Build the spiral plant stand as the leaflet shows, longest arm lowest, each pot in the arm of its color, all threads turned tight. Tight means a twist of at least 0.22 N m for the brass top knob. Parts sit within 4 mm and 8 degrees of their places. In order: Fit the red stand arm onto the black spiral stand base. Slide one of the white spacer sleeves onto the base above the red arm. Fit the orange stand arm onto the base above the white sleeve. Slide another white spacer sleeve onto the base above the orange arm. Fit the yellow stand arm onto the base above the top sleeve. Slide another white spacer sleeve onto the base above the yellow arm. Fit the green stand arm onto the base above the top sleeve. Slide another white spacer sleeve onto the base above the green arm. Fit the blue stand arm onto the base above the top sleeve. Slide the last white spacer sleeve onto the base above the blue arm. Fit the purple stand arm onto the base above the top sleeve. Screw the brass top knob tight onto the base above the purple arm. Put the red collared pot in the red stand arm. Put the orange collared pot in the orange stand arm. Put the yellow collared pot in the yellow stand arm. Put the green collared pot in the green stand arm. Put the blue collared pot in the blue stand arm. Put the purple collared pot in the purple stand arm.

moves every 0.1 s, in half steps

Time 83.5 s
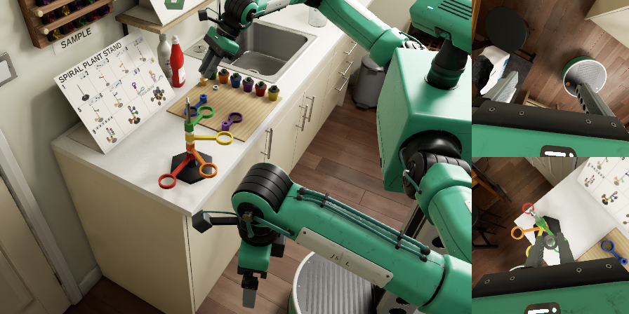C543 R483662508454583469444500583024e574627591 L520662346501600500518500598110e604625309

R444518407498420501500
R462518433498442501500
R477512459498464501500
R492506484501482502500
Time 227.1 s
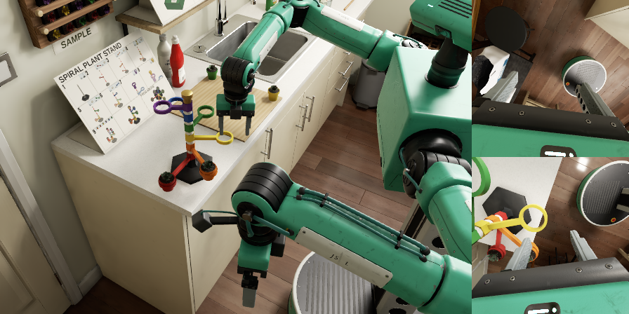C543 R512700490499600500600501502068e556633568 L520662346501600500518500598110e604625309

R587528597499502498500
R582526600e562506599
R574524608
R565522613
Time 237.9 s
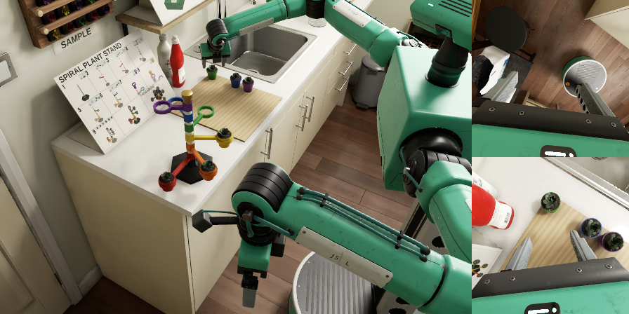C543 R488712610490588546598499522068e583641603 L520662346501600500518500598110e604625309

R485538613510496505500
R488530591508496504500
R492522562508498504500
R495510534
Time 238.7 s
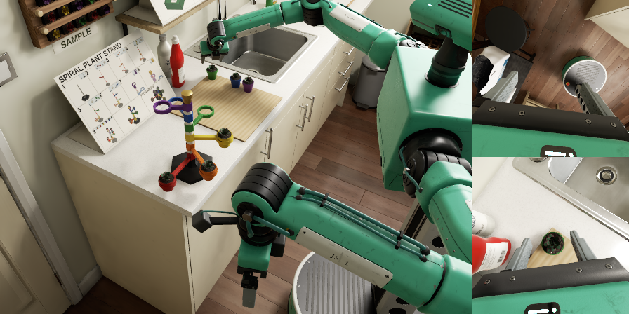C543 R485721635486584553597500525068e582647604 L520662346501600500518500598110e604625309

hold
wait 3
R502508499
R502520499
R502536499
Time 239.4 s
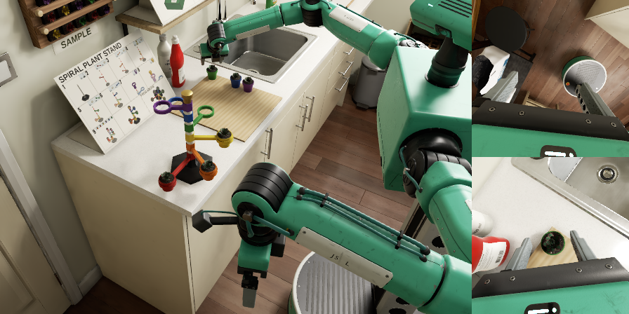C543 R485724635486584553597500525068e582648603 L520662346501600500518500598110e604625309

R502544499500498500500
R504540499
R504526499
hold
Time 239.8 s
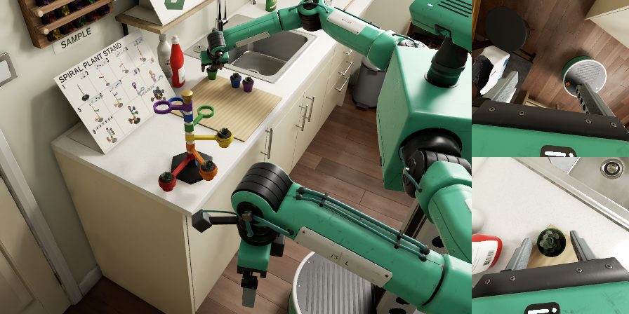C543 R485732635486584553597500526068e580652603 L520662346501600500518500598110e604625309

R503502501
hold
R502498499
hold
hold
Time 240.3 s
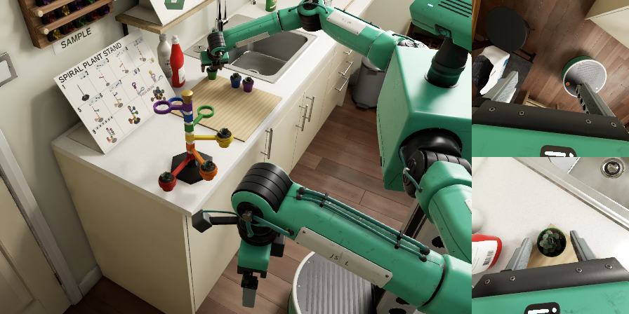C543 R485732635486584553597500526068e580652603 L520662346501600500518500598110e604625309

R503498501500500500479
hold
hold
hold
R504494492500498500500
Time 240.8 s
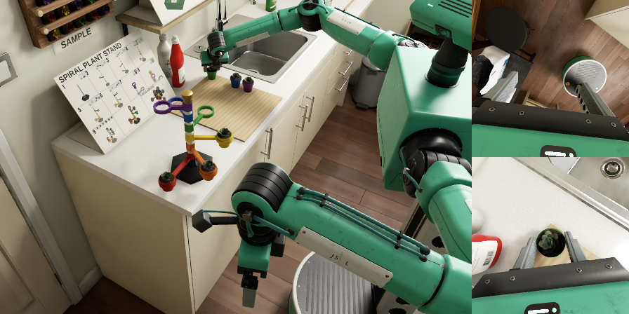C543 R485731635486584553597500526049e580652603 L520662346501600500518500598110e604625309

R505488477500492500496
R504472452500480500500
R504456420500466500500
R506442396500456500500e529456517
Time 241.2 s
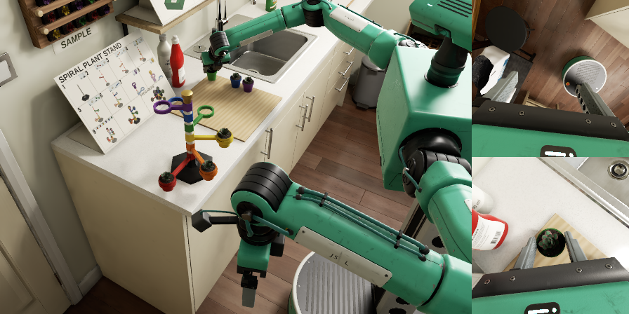C543 R485727625479584550592500539049e584648606 L520662346501600500518500598110e604625309

R506436384500450500500e526458514
R507434381498448501500e526462512
R506432379498446501500e520466508
R506428379500446500500e516464503
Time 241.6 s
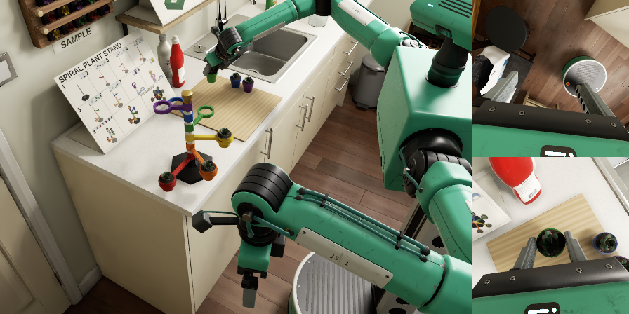C543 R486715603463584541575500567049e591639609 L520662346501600500518500598110e604625309

R505426377499444498500
R506424379499442498500
R507422381498440501500
R509420380498436501500e504470494
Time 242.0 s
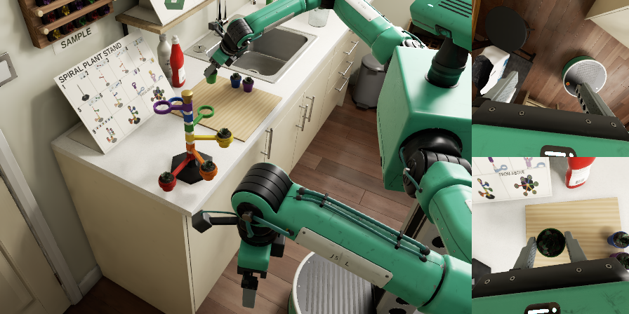C543 R486699577451584523541499591049e593633609 L520662346501600500518500598110e604625309

R511420380498432501500e499470490
R510432373500424500500e492480488
R513450364500412500500e480496486
R514474359498406501500e468510482
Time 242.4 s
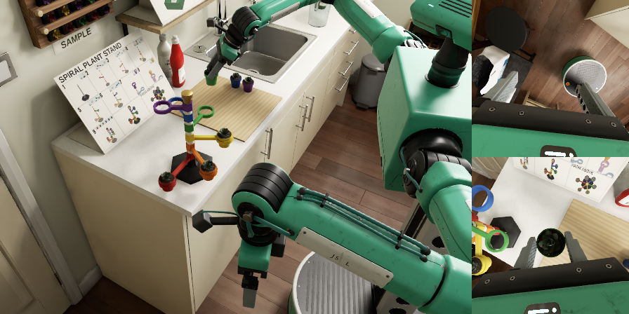C543 R488684547447584491482499598049e592628607 L520662346501600500518500598110e604625309

R514498366498408501500
R515512391498422501500
R512512426498444501500
R508508461498468501500
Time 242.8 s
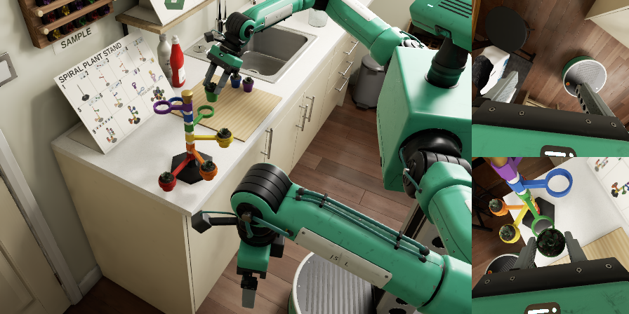C543 R490685524460584464432500574049e584633603 L520663346501600500518500598110e604625309

R505502485498486501500
hold
hold
hold
hold
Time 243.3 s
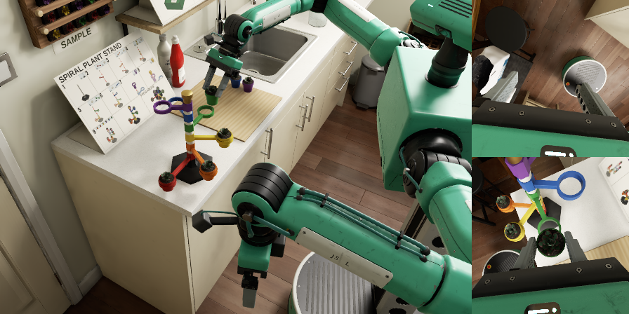C543 R490685522462584460428500569049e583635602 L520662346501600500518500598110e604625309

R495500493494500506500
R487502481486500514500
R481506471478500521500
R479510469474500522500
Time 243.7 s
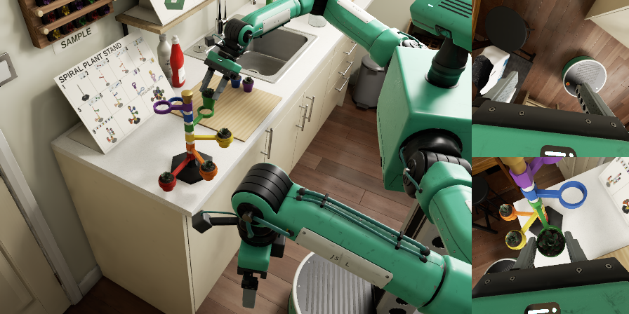C543 R488686519457578455428500569049e583638603 L520662346501600500518500598110e604625309

R486518479481500517500
R495528493
R502534499
R503544501e492514496
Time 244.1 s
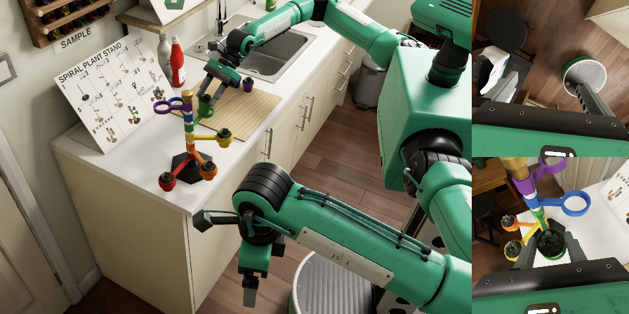C543 R485689515448567447428499569049e584644605 L520662346501600500518500598110e604625309

R499550498e489512493
R495546493501500496507e486510490
Re488506491
R494522489501500497505
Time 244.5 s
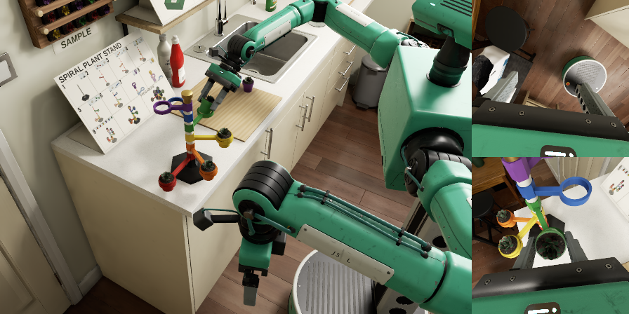C543 R486694516449568447428500570050e584645605 L520662347501600500518500598110e603624309

R497512491502500499507
R499510492502498499506
hold
R499508492
hold
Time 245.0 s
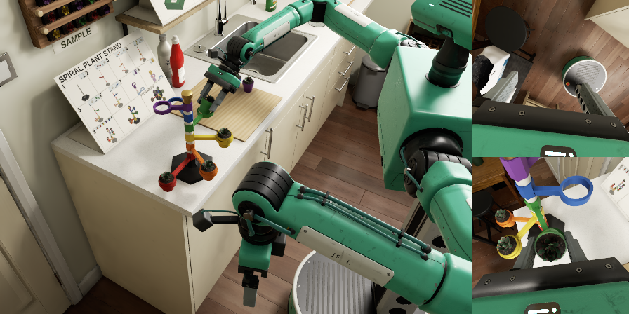C543 R485695516449568448428500569049e583645604 L520662346501600500518500598110e603625309

hold
R503496497
R510480503
R519452519501500497500
R530434538503502497500
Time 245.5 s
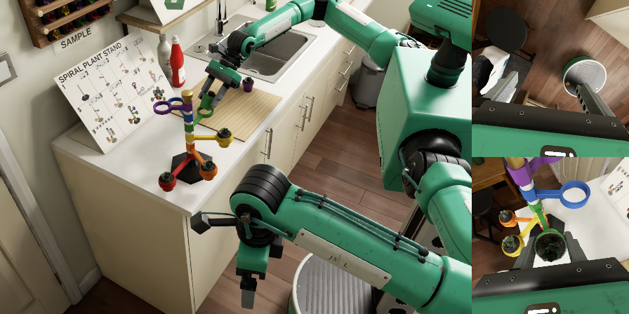C543 R487689518450569448428500569049e585643606 L519663346501600500518500598110e604625309

R536450553506504494500
R531482563511506490500
R523532570519508481500
R519570578525512474500
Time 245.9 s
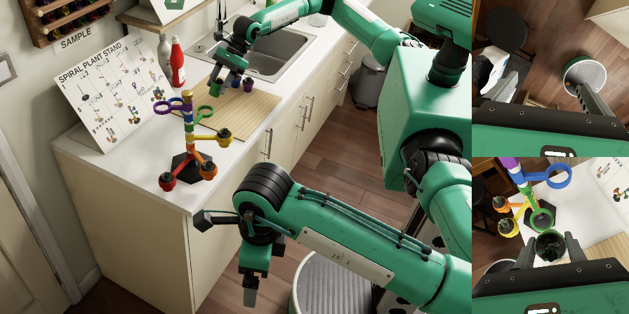C543 R493690532456579458432500573049e592640610 L520662346501600500518500598110e604625309

R517602577530516466500e486494490
R515614573534518463500e464494475
R514616565533518461500e453502468
R517614560530516464500e453514468
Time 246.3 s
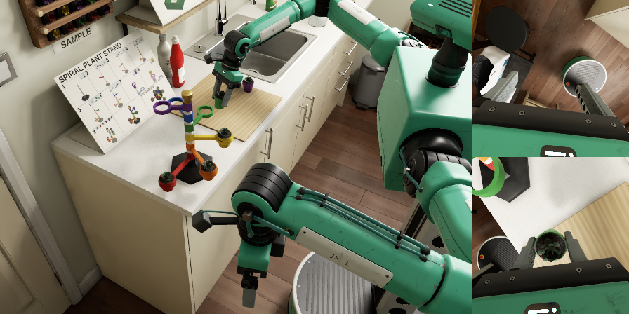C543 R496714546476595482442501581049e587640607 L520662346501600500518500598110e604625309

R516604556525514468500e455520469
R514590550520512474500
R511566537514508480500
R510540522509504488500
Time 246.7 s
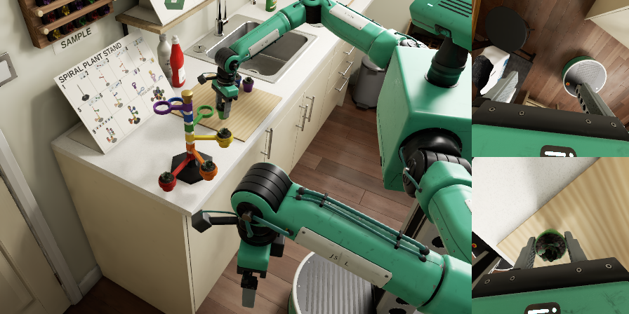C543 R499730555492600495447500585049e580644601 L520662346501600500518500598110e604625309

R506516511
hold
R503498501500500500500
hold
hold
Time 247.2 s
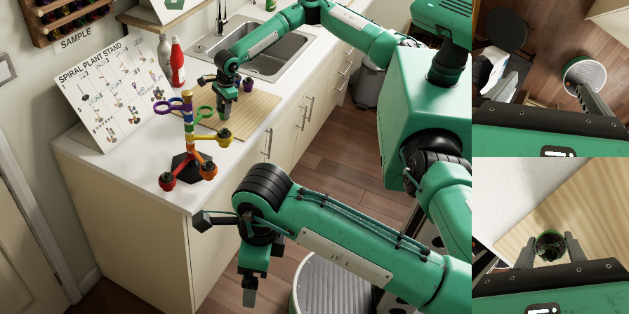C543 R499733556494600497448500585049e579645601 L520662346501600500518500598110e604625309

R503508501496500506500
R503516501493500511500
R505520502493500511500
R503514501
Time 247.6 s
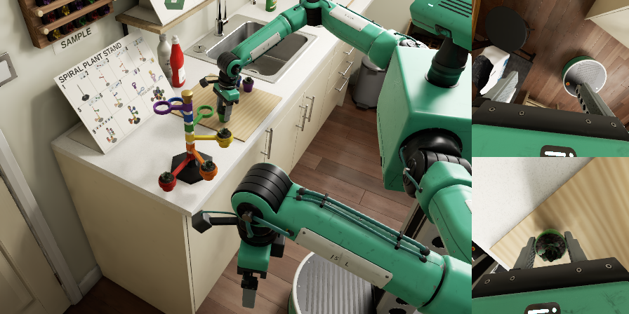C543 R499736556489599493448500585049e581647603 L520662346501600500518500598110e604625309

R503508501
hold
hold
hold
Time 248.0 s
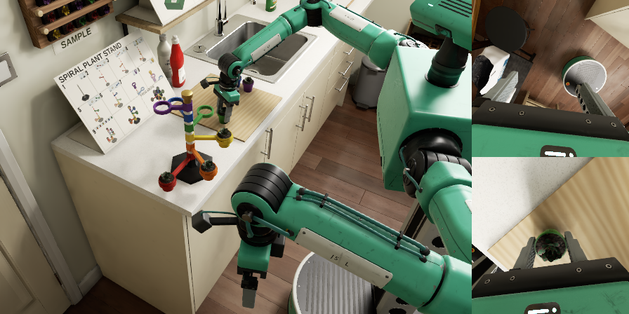C543 R499737556488599493448500585049e581648603 L520662346501600500518500598110e604625309

R503500501500500500515
hold
hold
hold
R503496501
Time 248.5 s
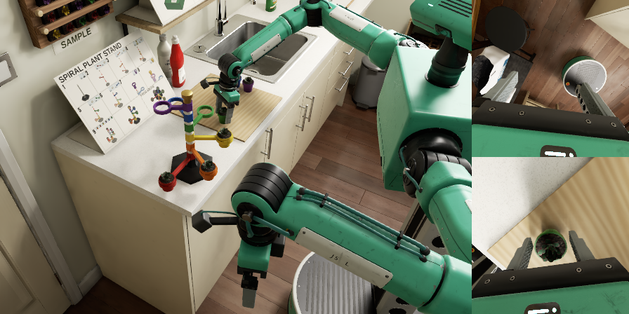C543 R499737556488599493448500585064e581648603 L520662346501600500518500598110e604625309

R503490501504502494500
R505484502508504487500
R507480502509504484500
R507480502510502486500
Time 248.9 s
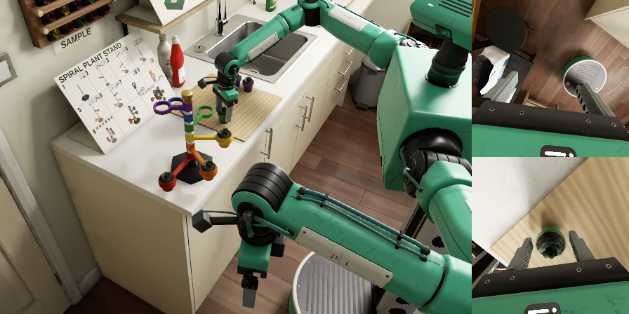C543 R500734556496600497450500586064e578646600 L520662346501600500518500598110e604625309

R505488502506502492500
hold
R503498503499500498500
R503498501
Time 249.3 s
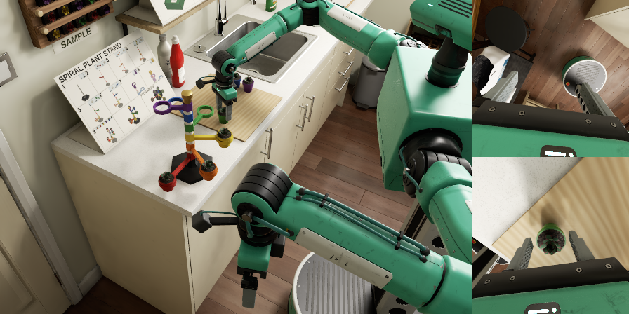C543 R500733556500600500450500587064e577645599 L520662346501600500518500598110e604625309

hold
hold
hold
R503498501501500502483
hold
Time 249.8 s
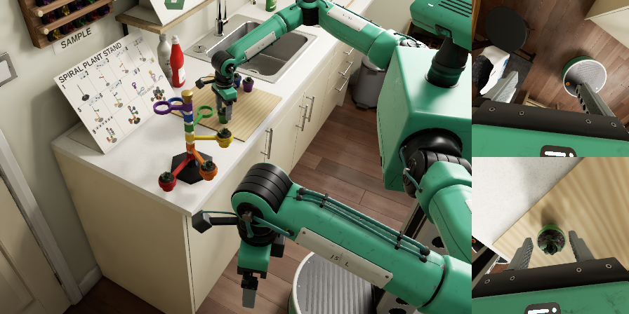C543 R500733556500600500450500587053e577645599 L520662346501600500518500598110e604625309

R503498501500500500500
R503498501500500500496
R501492497
R499482492500500500500
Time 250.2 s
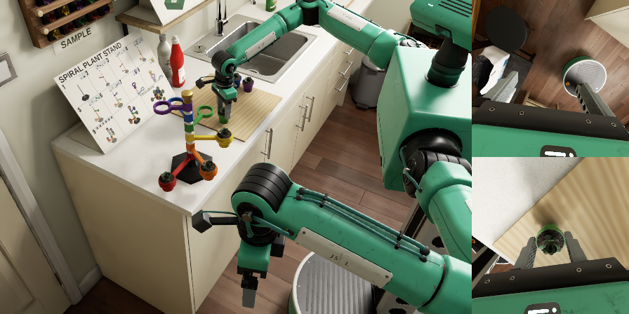C543 R500732556500600500450500587049e577645599 L520662346501600500518500598110e604625309

R495460480
R491434467e487470481
R487412456e482456472
R486400448500498500500e480452467
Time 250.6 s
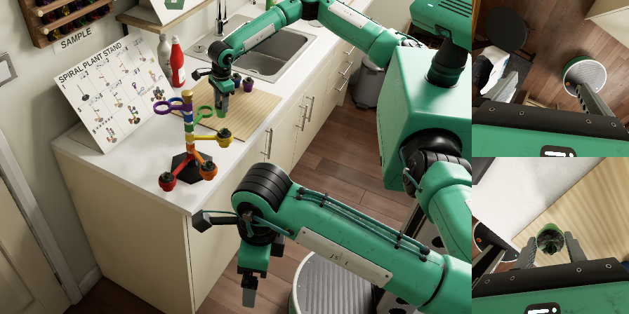C543 R497718548500600500450500587049e575639596 L520662346501600500518500598110e604625309

R484392444
R485392446
R484392448
R484394448
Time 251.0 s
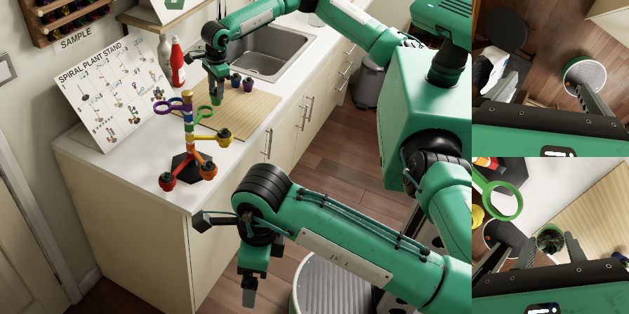C543 R493695536500600500449500586049e571629589 L520662346501600500518500598110e604625309

R483402447
R484420444500498500500
R485454446e473476448
R485492452
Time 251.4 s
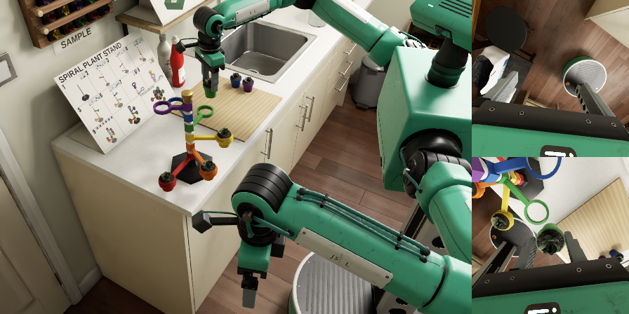C543 R489681524500600500449500586049e566621579 L520662346501600500518500598110e604625309

R489518463
R494528477
R498522488
R501510497
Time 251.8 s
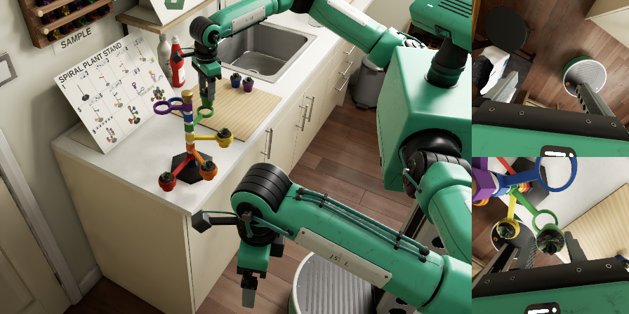C543 R487686519500600500449500586049e563623574 L520662346501600500518500598110e604625309

hold
hold
R503498501500498500500
hold
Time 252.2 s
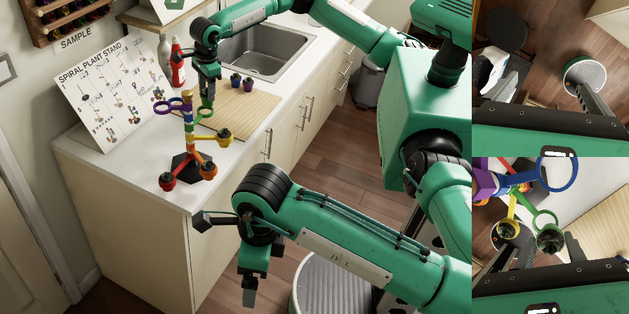C543 R487686519500600500448500585049e563623574 L520662346501600500518500598110e604625309

hold
R499502492
R495508480
R495520479
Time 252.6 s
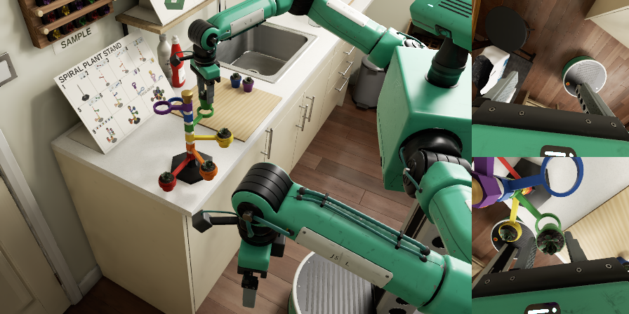C543 R486688517500600500448500585049e561624572 L520662346501600500518500598110e604625309

R497528486
R501536497
R503538503
R503532503
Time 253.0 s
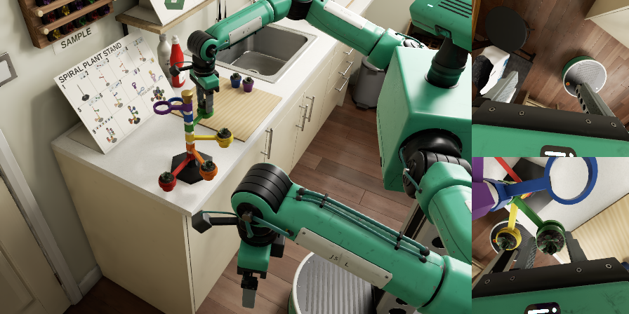C543 R486696516500600500448500585049e560627571 L520662346501600500518500598110e604625309

R503522501
R503510501
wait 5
R503498503
hold
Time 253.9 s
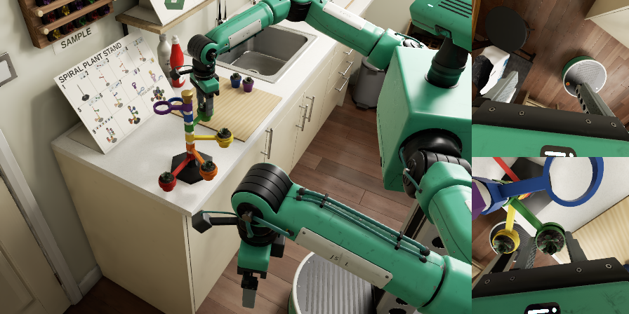C543 R486698516500600500448500585049e559629572 L520662346501600500518500598110e604625309

hold
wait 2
R503498501500500500512
hold
hold
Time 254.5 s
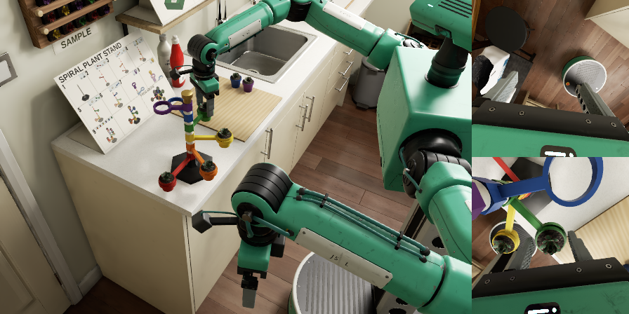C543 R486698516500600500448500585060e559629572 L520662346501600500518500598110e604625309

hold
R505490502
R505478502
R504454505
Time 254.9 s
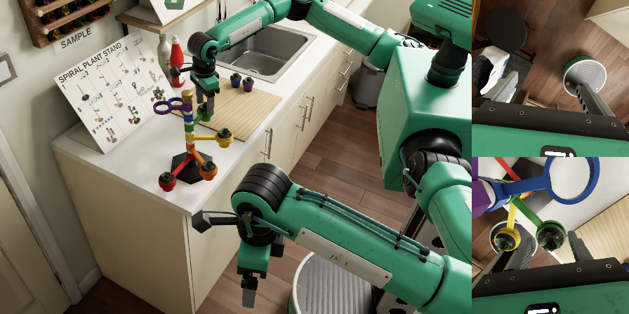C543 R486696516500600500448500585061e560628572 L520662346501600500518500598110e604625309

R504432511500496500500
R509430526500490500500
R513448544500482500500e521480522
R518482568500472500500e527496541
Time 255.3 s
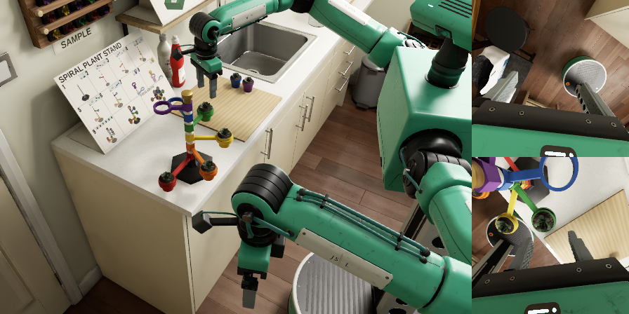C543 R488683522500600500440500580061e563623575 L520662346501600500518500598110e604625309

R521518590500462500500e531518559
R526542605500456500500e537532570
R528552609500454500500e542536570
R528548611500450500507e545536567
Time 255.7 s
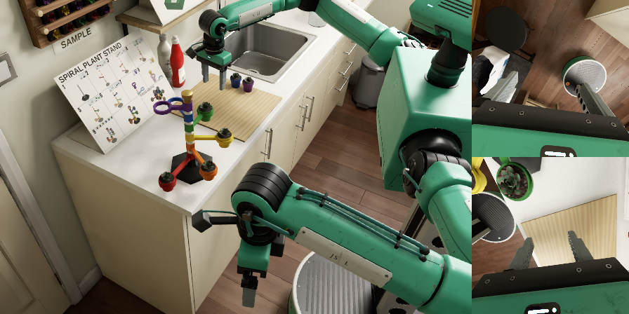C543 R493692544500600500418500557061e572628589 L520662346501600500518500598110e604625309

R530540615500446500500e548534564
R531530618500444500500e551530560
R530522621500442500500e553526555
R529524619500442500500e551526548
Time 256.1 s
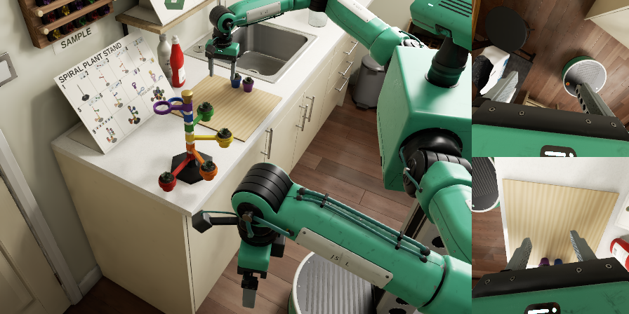C543 R499698569500600500402500518068e584634603 L520662346501600500518500598110e604625309

R529532617500446500500
R530540615500450500500
R528546611500454500500
R528554609502456499500
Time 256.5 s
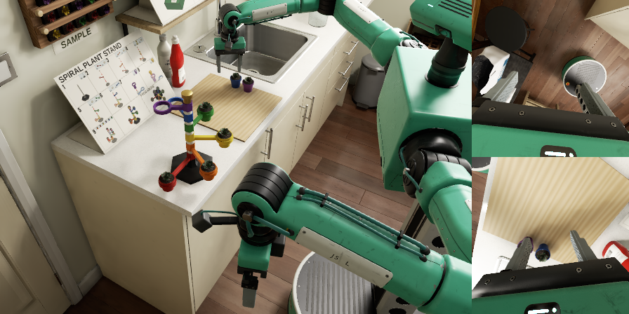C543 R505707593500600499402500482068e595641611 L520662346501600500518500598110e604625309

R527556607502458499500e531526521
R526556603502460499500
R522552592500464500500
R520544574500472500500
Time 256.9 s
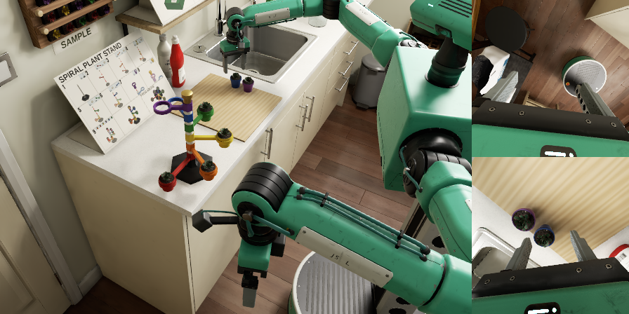C543 R510720613501600500410500456068e601647616 L520662346501600500518500598110e604625309

R514528550501482502500
R509512525501490502500
R505504509
hold
